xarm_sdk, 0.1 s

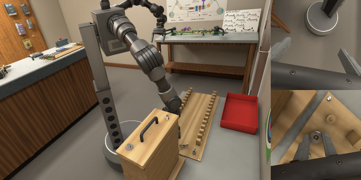R 151 -668 23, -5 -3 -100, -1 100 -3, 29. L 501 216 345, -44 -30 -85, -57 82 0, 110. Base. Camera -152 -1273 785, 20 84 -50, 94 -31 -14
right.set_servo_cartesian([150.9, -667.9, 23.2, -178.3, -2.7, -179.7])
right.set_gripper_position(222)
left.set_servo_cartesian([500.6, 216.3, 344.8, -180.0, -32.2, -145.5])
left.set_gripper_position(850)
base.move(0.0, 0.0, 0.0)

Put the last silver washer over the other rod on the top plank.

right.set_servo_cartesian([151.0, -668.0, 49.0, -178.3, -2.7, -179.7])
right.set_gripper_position(2)
left.set_servo_cartesian([500.7, 216.4, 344.8, -180.0, -32.2, -145.5])
base.move(-0.2, 0.0, 0.0)
